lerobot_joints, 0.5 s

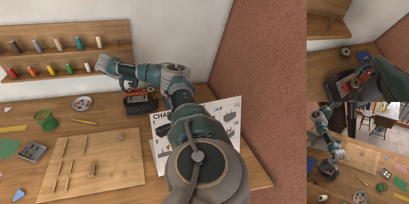R joints 65 60 -69 66 45 -100 111, 532 -554 180, -2 0 -100, -31 -95 0, 42, tips 15 18 124, 24 75 126, 6 75 125, -10 40 65, -21 38 58. Torso joints 780. Base. Head -60 45. Camera 95 -76 704, 36 -61 -71, -86 -51 0
{"j1.pos": 65.5, "j2.pos": 60.2, "j3.pos": -68.8, "j4.pos": 66.2, "j5.pos": 44.8, "j6.pos": -99.8, "j7.pos": 110.6, "grip.pos": 44, "thumb_x.pos": 15.1, "thumb_y.pos": 18.0, "thumb_z.pos": 124.5, "index_x.pos": 23.7, "index_y.pos": 75.2, "index_z.pos": 125.6, "middle_x.pos": 6.1, "middle_y.pos": 74.9, "middle_z.pos": 125.1, "ring_x.pos": -10.1, "ring_y.pos": 40.1, "ring_z.pos": 65.4, "little_x.pos": -21.3, "little_y.pos": 38.0, "little_z.pos": 57.6, "t1.pos": 780.2, "forward.pos": 0.0, "left.pos": 0.0, "turn_left.pos": 0.0, "pan.pos": -59.6, "tilt.pos": 44.6}

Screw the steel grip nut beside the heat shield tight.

{"j1.pos": 61.2, "j2.pos": 76.2, "j3.pos": -71.8, "j4.pos": 84.5, "j5.pos": 47.6, "j6.pos": -68.5, "j7.pos": 76.6, "grip.pos": 44, "thumb_x.pos": 15.3, "thumb_y.pos": 17.9, "thumb_z.pos": 124.5, "index_x.pos": 24.5, "index_y.pos": 74.7, "index_z.pos": 125.6, "middle_x.pos": 6.1, "middle_y.pos": 75.0, "middle_z.pos": 125.0, "ring_x.pos": -10.1, "ring_y.pos": 40.2, "ring_z.pos": 65.9, "little_x.pos": -21.4, "little_y.pos": 39.0, "little_z.pos": 58.8, "t1.pos": 780.0, "forward.pos": 0.0, "left.pos": 0.0, "turn_left.pos": 0.0, "pan.pos": -59.5, "tilt.pos": 44.7}
